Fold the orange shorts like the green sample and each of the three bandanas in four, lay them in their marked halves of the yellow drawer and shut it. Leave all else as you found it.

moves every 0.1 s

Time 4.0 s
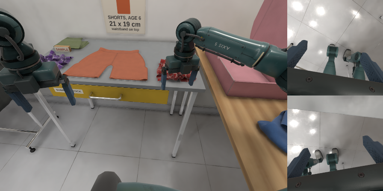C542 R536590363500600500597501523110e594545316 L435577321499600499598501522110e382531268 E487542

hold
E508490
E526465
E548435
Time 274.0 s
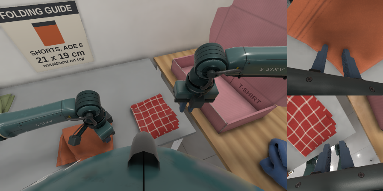C550 R537602318500600509600500499019e610536296 L466632307500600500431500572030e395578282 E500550

L522501508
L521501508
L520502508
L517502507
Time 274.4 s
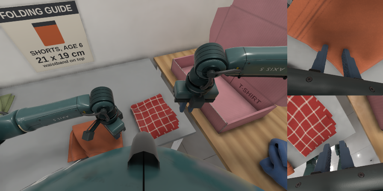C550 R537602318500600509600500499019e610536296 L474632310500600500431500572030e403580287 E500550

L513501505
L508501503
hold
hold
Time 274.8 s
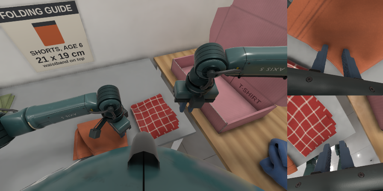C550 R537602318500600509600500499019e610536296 L478632312500600500431500572030e406581289 E500550

L501501500
hold
L500493500
L500481501
L501479501
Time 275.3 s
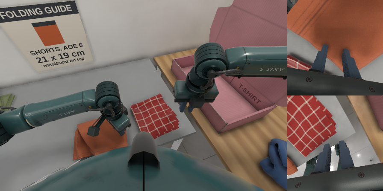C550 R538602318500600508600500499019e610536295 L478627312500600500431500572030e406580290 E500550

L501488501
L500497500499500500500
hold
hold
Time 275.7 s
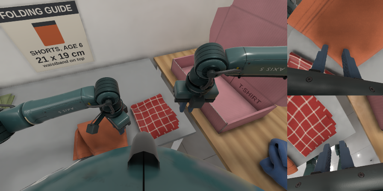C550 R538602318500600508600500499019e610536295 L478626312500600499431500572030e406579291 E500550

L496495499500503500494
L492490498500506500500
L486484497500510500494
L483481496500513500494
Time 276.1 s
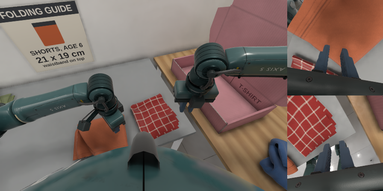C550 R537602318500600508600500499019e610536295 L474621311500600500439500579024e403576291 E500550

L481479496500515500500
L482480497500516500494
L484484498500516500494
L486488499500517500494
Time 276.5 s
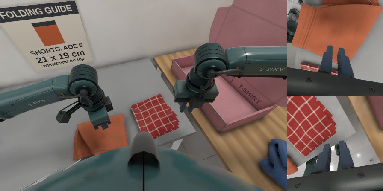C550 R537602318500600508600500499019e610536295 L467613310500600500459500591009e396570289 E500550

L488491499500517500496
L490493500500516500500
L491494501500516500500
L491495501500517500500
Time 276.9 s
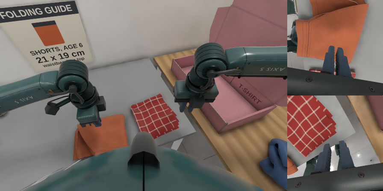C550 R537602318500600508600500499019e610536295 L462610310500600500483500599006e391566287 E500550

L491495501500517501500
L492496502500516501500
L493497502500516500500
L494497503500516500500
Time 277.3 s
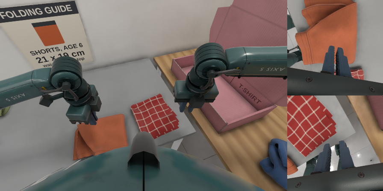C550 R537602318500600508600500499019e610536295 L459608311500600500507500600006e389563285 E500550

L496498503500516500500
L496499503500514500500
L497499503500511500500
L499499502500508500500
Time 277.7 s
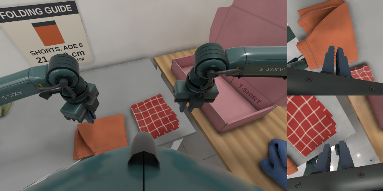C550 R538602318500600508600500499019e610536295 L457608312500600500526500596006e388562285 E500550

hold
hold
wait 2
B499500500
B491500500
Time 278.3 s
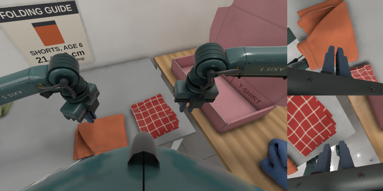C550 R537602318500600508600500499019e610536295 L458608312500600500528500596006e388562285 E500550

B478500500
B468500500
B468500500
B481500500
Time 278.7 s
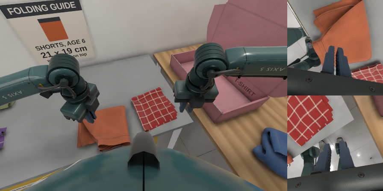C550 R537601318500600509600500500019e610536297 L458607312500600500528500596006e388562287 E500550

B495501501
B501504503
B501509506
B499514508
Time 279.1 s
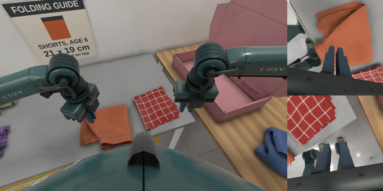C550 R537602318500600509600500499019e611536295 L458608312500600500528500596006e388562285 E500550

B498518511
B497521513
B496524516
B495527518
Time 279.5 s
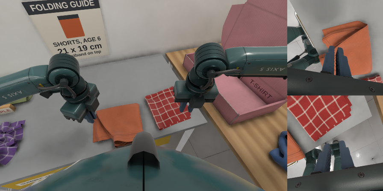C550 R537602318500600508600500499019e612536295 L458608312500600500528500596006e389562286 E500550

B495530520
B495533521
B495535522
B495537523
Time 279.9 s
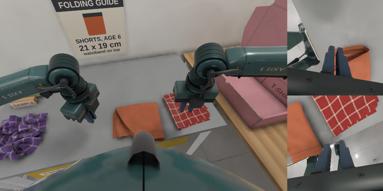C550 R537602318500600508600500499019e612536295 L458608312500600500528500596006e390562286 E500550

B495538525
B494538525
B494539525
L500500500 B494539525
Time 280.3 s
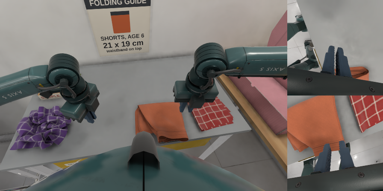C550 R537602318500600508600500499019e612536295 L458608312500600500528500596006e390562286 E500550

B495538525
B495537524
B495535522
B495533521
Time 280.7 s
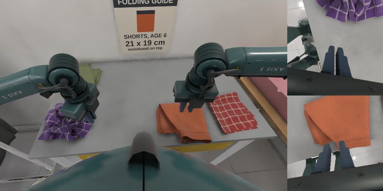C550 R538602318500600508600500499019e612536295 L458608312500600500528500596006e390562286 E500550

B496530520
B496528518
B496525516
B497521514
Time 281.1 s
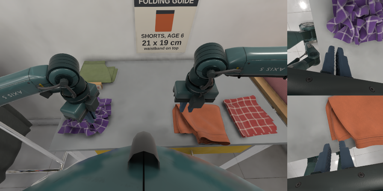C550 R538602318500600508600500499019e612536295 L458608312500600500528500596006e389562285 E500550

B498517511
B498514508
B499510506
B499505504
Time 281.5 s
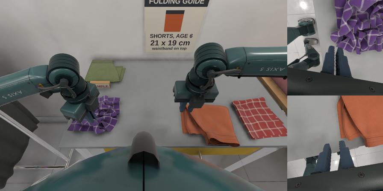C550 R538602318500600509600500499019e610536295 L458608312500600500528500596006e388562285 E500550

hold
hold
hold
hold
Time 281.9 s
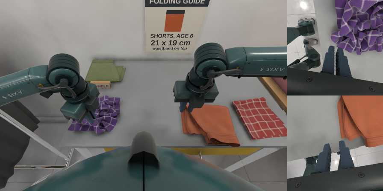C550 R537602318500600508600500499019e610536295 L458608312500600500528500596006e388562285 E500550

R495500503500499500497 L501500500500501500497
R490500507501498501500 L502500500501503499500
R483501512502497501497 L502500501501505499500
R478501515502497501500 L502501501501506498500
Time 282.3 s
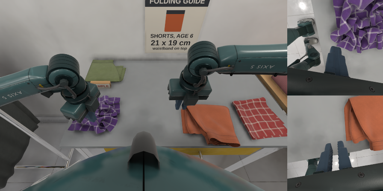C550 R532602322499599510600501503013e607536298 L458608312501600501533499594000e388562285 E500550

R475502517502496502497 L503501502501507498500
R473503518502495502500 L503501502501507498500
R473503518503495502497 L504501502502507498500
R472503518503495502500 L504502501502508498500
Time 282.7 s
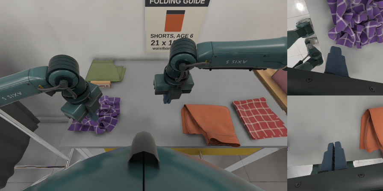C550 R521603329495599513599504509002e597538304 L460608313505600503543495590000e387562284 E500550

R473504518503496502497 L504503501501508498500
R473505517503496502500 L504503502501507498500
R473506516503495502500 L504503502501507498500
R473506516503495502500 L503503502502508498500
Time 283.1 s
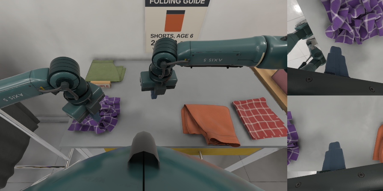C550 R509605336492598516599506516000e587540309 L462609314508600504552493585000e387562284 E500550

R473506516503495502500 L503503502502508497500
R473506516502495502500 L504503501501508497500
R473507515502495502500 L504504502501507498500
R474507514503496502500 L504505502502507498500
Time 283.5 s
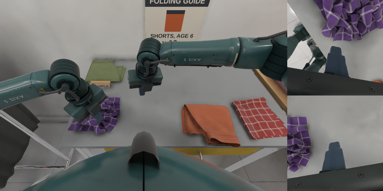C550 R498608343488598518597508523000e577542312 L463611315512599505561489578000e387563283 E500550

R474508514504495502500 L503505502502508498500
R474509514504495502500 L503506502502508497500
R474512513503494502500 L503509502503508497500
R474513513503494501500 L503511502503508497500
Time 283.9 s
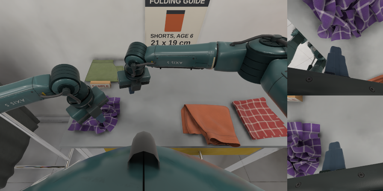C550 R487613349483596522595509531000e567546314 L465614315517598507570483570000e386564282 E500550

R474515512504495501500 L504512503503508497500
R474516511504495502500 L504513503503508497500
R476517510503495502500 L503514502503508497500
R479515510503495501500 L503514502503507497500
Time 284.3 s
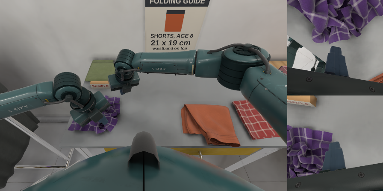C550 R476620353480595525592509538000e557550313 L466620316522597508577478560000e386566280 E500550

R483512507503496501500 L502511502502506498500
R488509505502497501500 L501507501501504499500
L501503501501502499500
R499501501 L501501500
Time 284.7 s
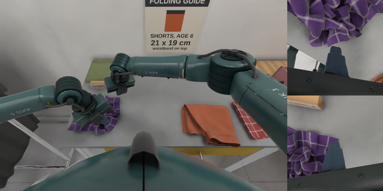C550 R472623355478594526590509542000e551553313 L467623317524597509579475556000e386567279 E500550

R500500500
hold
L500500500
hold
R499501500 L500502500
R498504501 L501505500
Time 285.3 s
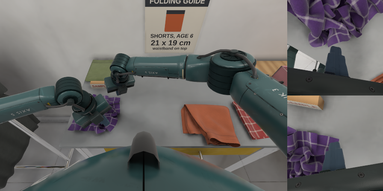C550 R471623355478594526590509542000e551553313 L467623317524597509579475556000e385567279 E500550

R496509502 L503509500
R495513503 L505513500
R494514503 L505516500
R494515503 L505517500
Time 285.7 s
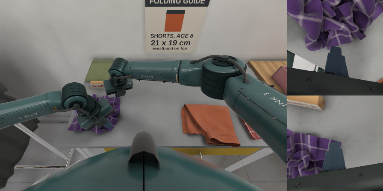C550 R469628356478594526590509542000e547556311 L469629317524597509579475556000e387570279 E500550

R495514503 L504515500
R496510502 L504511500
R498506501 L502506500
hold
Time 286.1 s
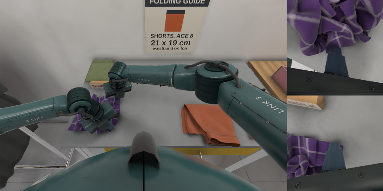C550 R468632357478594526590509542000e544559310 L470633317524597509579475556000e389572279 E500550

L500501500
hold
R500500501
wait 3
R500501500
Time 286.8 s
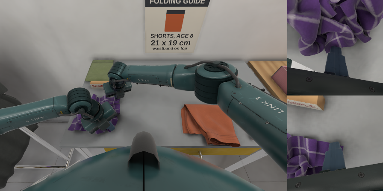C550 R468632357478594526590509542000e544559310 L470633317524597509579475556000e389572279 E500550

L500501500
R499501500 L501502501
R499501500
R500502500 L500502500
